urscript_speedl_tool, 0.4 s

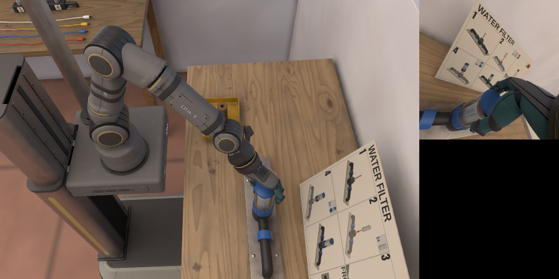R 92 882 419, -1 100 0, 82 1 -57, 60, tips 13 3 105, 18 76 106, 3 76 105. Base. Camera 1053, -5 83 55, 100 6 0

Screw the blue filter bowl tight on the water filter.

speedl(in_tool([-0.002, 0.000, -0.001, 0.01, -0.01, -1.07]), a=5)
rq_move(65)
set_thumb([0.000, 0.000, 0.000])
set_index([0.000, 0.000, 0.000])
set_middle([0.000, 0.000, 0.000])
set_base([0.000, 0.000, 0.000])
